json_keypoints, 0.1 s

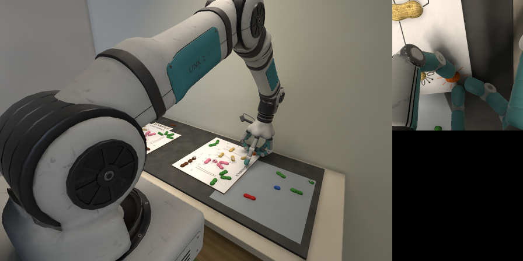R 721 -4 20, -4 8 -100, 37 -92 -9, 20, tips 0 -18 133, 107 -35 134, 10 13 132, -10 15 133, -109 -35 133. Base. Camera -16 -209 453, 74 51 -43, 58 -81 3
{"arm": {"points": [725.3, -14.4, 139.4, 713.1, 14.0, 21.7, 728.0, -22.8, 18.0], "thumb": [0.0, -18.2, 133.4], "index": [107.1, -35.0, 134.1], "middle": [10.4, 13.4, 132.2], "ring": [-10.5, 15.4, 133.3], "little": [-108.5, -35.1, 133.3]}, "base": [0.0, 0.0, 0.000]}

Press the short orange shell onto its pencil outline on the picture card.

{"arm": {"points": [723.5, -14.8, 145.0, 710.8, 16.7, 28.2, 725.7, -20.3, 23.5], "thumb": [0.0, -18.2, 132.4], "index": [112.1, -36.0, 130.1], "middle": [10.5, 13.8, 132.6], "ring": [-10.4, 14.4, 132.2], "little": [-112.5, -36.1, 129.3]}, "base": [-0.1, 0.1, 0.000]}
